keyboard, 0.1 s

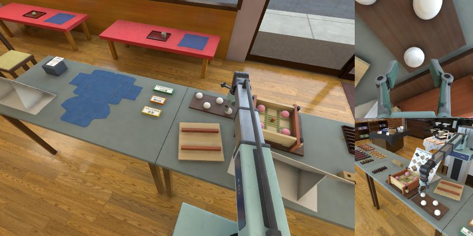R 334 821 718, 0 100 0, 77 0 64, 60. Base. Camera 886, 0 79 61, 100 0 0

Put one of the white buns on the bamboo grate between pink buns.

> f9 w1
